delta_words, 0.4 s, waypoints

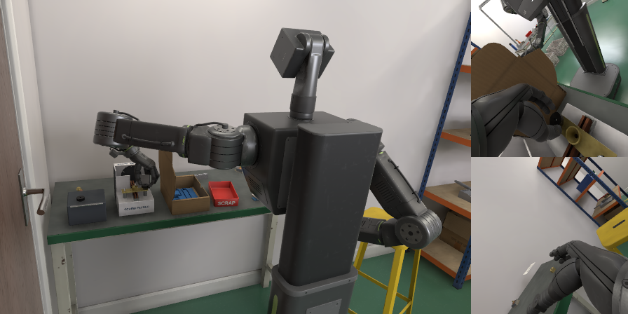R 334 564 1223, -64 -5 76, 77 -4 64, 81, tips 13 -10 103, 18 89 104, 3 90 105, -11 90 102, -24 88 86. L -287 546 1156, 1 100 0, -100 1 1, 27, tips 12 -20 104, 20 -59 106, 5 -59 105, -8 -34 54, -18 -33 48. Base. Camera 653, 3 34 94, 100 -8 0

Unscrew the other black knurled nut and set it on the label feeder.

R away 1 tipaway 0i500500500r500500500 L left 1 down 8 cw 8 tipleft 1 open 1t500500500i500500500m500500500r500500501l500500500 B500499500
